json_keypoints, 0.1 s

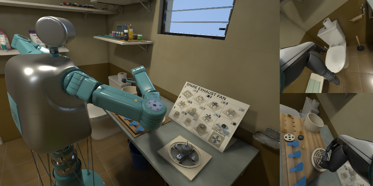R 433 -242 212, 1 0 -100, 91 42 1, 7, tips 18 31 107, 18 62 108, 7 44 63. L 366 446 157, 0 0 -100, -91 -42 0, 96, tips 15 12 123, 21 -106 124, 4 -106 125. Base. Camera -194 -767 627, 69 59 -42, 66 -75 4
{"right": {"points": [431.6, -242.5, 332.4, 420.4, -247.8, 212.3, 444.9, -236.5, 212.6], "thumb": [18.3, 30.7, 106.8], "index": [18.4, 61.6, 108.0], "middle": [6.5, 43.9, 63.0]}, "left": {"points": [365.3, 446.7, 276.7, 313.0, 421.6, 156.7, 418.1, 470.8, 156.8], "thumb": [15.2, 11.9, 123.1], "index": [21.2, -105.6, 124.3], "middle": [4.1, -106.2, 125.3]}, "base": [0.0, 0.0, 0.000]}

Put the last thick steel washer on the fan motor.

{"right": {"points": [421.1, -306.9, 332.3, 411.5, -310.2, 212.3, 430.5, -304.1, 212.3], "thumb": [18.2, 33.7, 105.0], "index": [19.0, 58.2, 106.0], "middle": [6.5, 43.9, 62.9]}, "left": {"points": [365.3, 446.6, 276.7, 313.0, 421.6, 156.7, 418.0, 470.8, 156.7]}}
